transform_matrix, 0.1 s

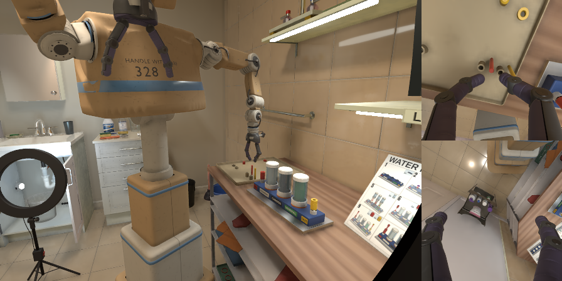R 293 -186 1331, 0 0 -100, 0 100 0, 126, tips 0 -74 146, 0 74 147. L 73 551 913, 0 0 -100, 99 -16 0, 20, tips 0 19 146, 0 -18 146. Base. Camera 765 -442 1286, -70 68 -22, 70 71 -2
right matrix: -1.000 0.001 -0.002 0.293 0.001 1.000 0.000 -0.186 0.002 0.000 -1.000 1.331; gripper: 0.126; thumb: 0.000 -0.074 0.146; index: 0.000 0.074 0.147
left matrix: 0.162 0.987 -0.001 0.073 0.987 -0.162 0.005 0.551 0.005 -0.002 -1.000 0.913; gripper: 0.020; thumb: 0.000 0.019 0.146; index: 0.000 -0.018 0.146
base: 0.000 0.000 0.000

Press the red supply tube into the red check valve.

right matrix: -1.000 0.001 -0.002 0.293 0.001 1.000 0.001 -0.186 0.002 0.001 -1.000 1.331
left matrix: 0.151 0.989 0.001 0.073 0.989 -0.151 0.004 0.550 0.004 0.000 -1.000 0.905; gripper: 0.021
